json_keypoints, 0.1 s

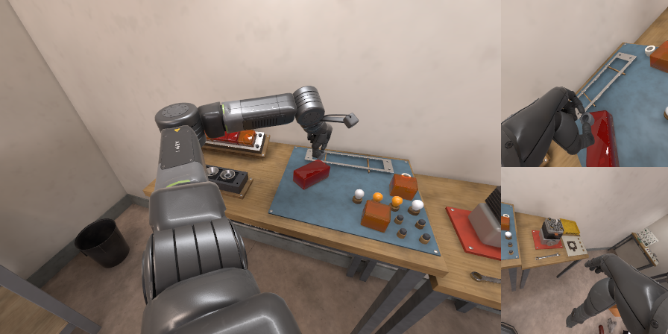R 433 -58 337, 0 0 -100, 100 0 0, 96, tips 15 -12 123, 21 106 124, 4 106 125, -13 107 122, -28 104 102. L 452 533 99, 1 0 -100, -84 -54 -1, 10, tips 18 -28 107, 18 -64 108, 6 -43 68, -10 -41 61, -22 -41 55. Base. Head 69 36. Camera 64 84 485, 25 76 -61, 93 -36 -8
{"right": {"points": [433.0, -57.4, 456.8, 374.6, -57.6, 337.0, 490.6, -57.7, 336.7], "thumb": [14.9, -12.0, 123.1], "index": [21.1, 105.6, 124.2], "middle": [4.0, 106.3, 125.3], "ring": [-12.5, 106.7, 121.6], "little": [-28.2, 104.3, 102.2]}, "left": {"points": [450.8, 532.9, 218.6, 439.6, 524.5, 98.5, 465.0, 540.9, 98.8], "thumb": [17.6, -28.3, 107.0], "index": [18.1, -63.7, 108.1], "middle": [6.4, -43.4, 68.5], "ring": [-10.2, -40.8, 60.8], "little": [-21.7, -40.5, 55.5]}, "base": [0.0, 0.0, 0.000], "head": [1.201, 0.621]}

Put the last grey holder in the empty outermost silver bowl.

{"right": {"points": [432.7, -56.9, 457.0, 374.3, -57.2, 337.2, 490.3, -57.3, 336.8]}, "left": {"points": [417.1, 549.5, 218.7, 406.3, 542.5, 98.7, 428.5, 556.7, 98.7], "thumb": [17.2, -30.2, 105.6], "index": [18.7, -59.7, 106.4], "middle": [6.4, -43.4, 68.7], "ring": [-9.9, -40.6, 60.9], "little": [-21.4, -40.5, 55.4]}, "base": [0.0, 0.0, -0.001]}
